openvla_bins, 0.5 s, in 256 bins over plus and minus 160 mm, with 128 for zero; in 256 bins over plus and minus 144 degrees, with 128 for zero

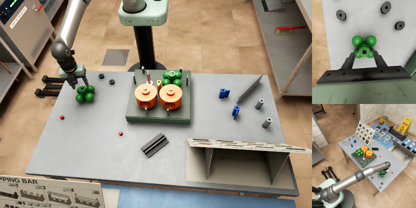R -387 -95 1089, 8 57 82, 98 -18 3, 58. Base. Camera 912, -7 -57 -82

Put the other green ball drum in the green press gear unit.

129 136 140 128 128 128 134 128 128 128
